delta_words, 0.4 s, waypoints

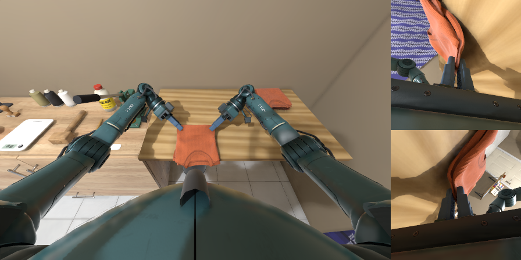R 76 437 397, -70 58 -41, -1 -58 -81, 7. L -68 429 394, 70 58 -41, 0 58 81, 7. Base. Head 0 49. Camera 1278, 0 75 66, 100 0 0

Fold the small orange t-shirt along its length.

R down 9 away 3 tipaway 0 close 2 L down 10 away 3 tipaway 0 close 2 B500500500
